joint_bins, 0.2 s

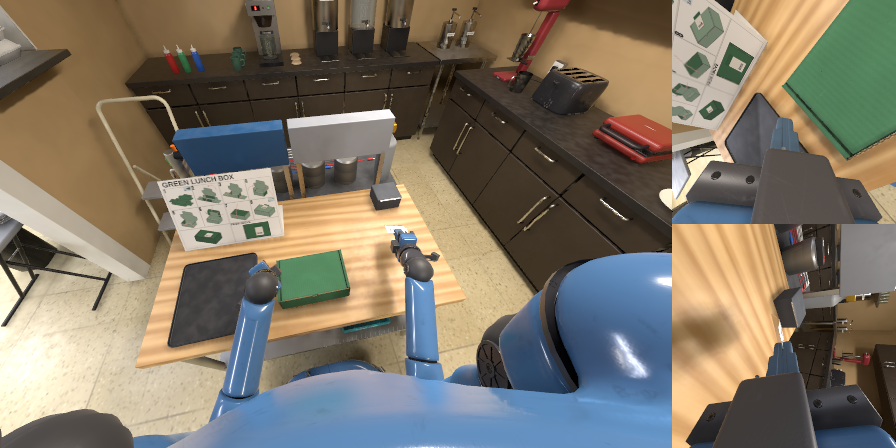R joints 17 -14 118 8 -41 -99, 528 -331 160, 88 -17 -45, 44 -9 89, 0. L joints -20 -10 125 -18 -82 -44, 469 148 138, 59 11 -80, -69 -45 -57, 0. Torso joints 738. Base. Camera 103 -14 836, 60 -12 -79, -19 -98 0

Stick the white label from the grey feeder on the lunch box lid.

101 110 148 86 122 173 10 130 138 123 143 116 130 0 128 128 128 128
